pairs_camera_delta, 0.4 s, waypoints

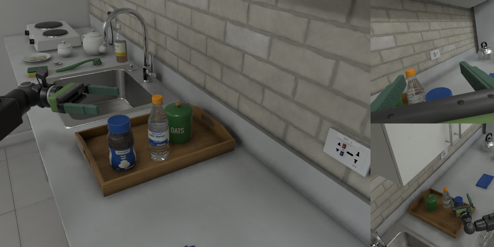R -226 -66 889, 96 9 -26, -27 49 -83, 110. Camera 636, 1 -86 -51

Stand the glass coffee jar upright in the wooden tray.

position x=-3 y=-13 z=-7 rotation rx=-0.8 ry=+1.8 rz=-3.1
